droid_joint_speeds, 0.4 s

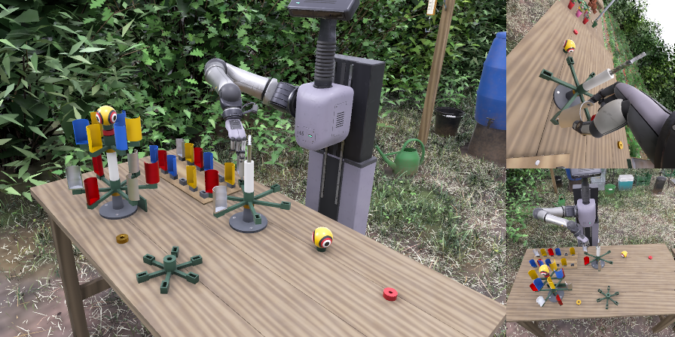R joints 122 54 69 125 -76 -48 7, 411 -26 180, 0 0 -100, 49 87 0, 24, tips 14 14 105, 13 63 105, 5 38 53, -9 36 47. Torso joints 674. Base. Camera 1212 907 686, -62 -67 -41, -74 67 2

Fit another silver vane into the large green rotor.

[-0.09, -0.01, -0.07, 0.02, -0.11, 0.10, -0.01, 0.89, 0.000, 0.000, 0.000, 0.000, 0.000, 0.000, 0.000, 0.000, 0.000, 0.000, 0.000, 0.000, 0.000, 0.000, 0.000, 0.000]
